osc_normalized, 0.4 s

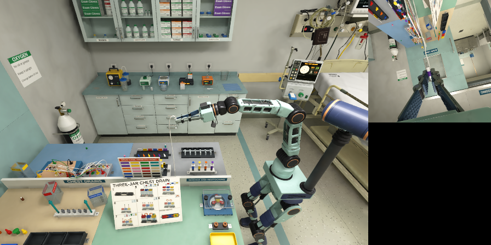R 734 20 1503, 95 -1 -31, 1 100 -1, 9. Base. Camera 724 806 2056, -2 -81 -59, -100 2 0

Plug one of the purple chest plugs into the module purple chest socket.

[-0.116, -0.040, 0.519, 0.000, 0.000, 0.000, 1.00, 0.000, 0.000, 0.000]
